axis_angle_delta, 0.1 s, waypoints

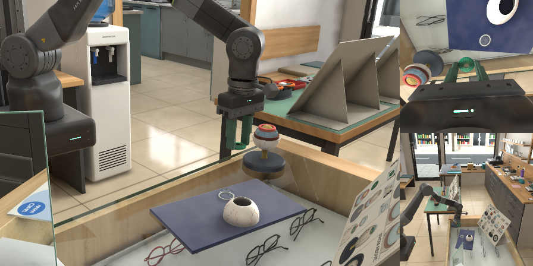R 603 260 915, 1 0 -100, 0 -100 0, 39. Camera 1195 -416 1264, -69 64 -35, 67 74 4

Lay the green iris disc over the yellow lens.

position: -1.9 9.8 3.0; rotation: 0.28 0.94 -0.18 0.4; gripper: 3.5
